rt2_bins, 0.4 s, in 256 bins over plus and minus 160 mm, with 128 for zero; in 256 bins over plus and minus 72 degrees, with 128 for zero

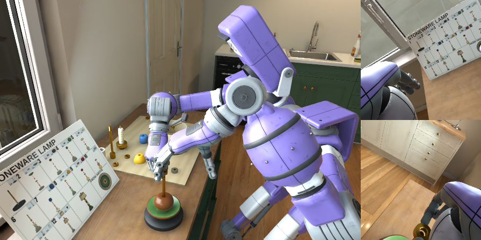R 479 5 187, -13 9 -99, 56 83 0, 12, tips 18 28 107, 18 64 108, 6 45 65, -10 42 58. L 493 230 362, 0 0 -100, -91 42 0, 96, tips 15 12 123, 21 -106 124, 4 -106 125, -13 -107 122. Base. Camera 675 669 722, -31 -84 -44, -94 34 3

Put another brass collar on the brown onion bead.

0 127 129 117 133 136 128 255 128 128 128 128 128 128 128 128 128 128 128 128 128 128 128 128 128 128 0 128 128 128 128 128 128 128 128 128 128 128 128 128 128 128
